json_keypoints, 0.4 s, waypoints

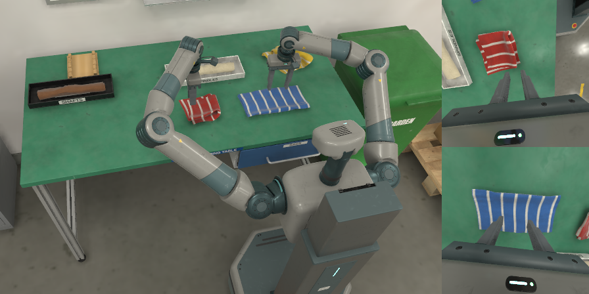R 596 -12 955, 2 1 -100, 8 100 1, 65. L 547 375 1007, 2 -1 -100, -100 0 -2, 29. Base. Camera -574 588 2195, 58 -18 -80, -24 -97 5
{"right": {"points": [593.9, -13.4, 1075.5, 592.6, -54.6, 955.0, 599.2, 30.3, 956.0]}, "left": {"points": [545.2, 375.8, 1126.6, 522.7, 375.2, 1006.2, 572.2, 375.0, 1007.1]}, "base": [0.0, 0.0, 0.000]}

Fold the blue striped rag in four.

{"right": {"points": [598.6, -6.5, 1074.7, 599.2, -49.3, 954.7, 598.7, 35.9, 954.6]}, "left": {"points": [548.0, 388.1, 1129.2, 523.8, 388.3, 1009.1, 573.3, 388.1, 1009.3]}, "base": [0.0, -0.1, 0.000]}
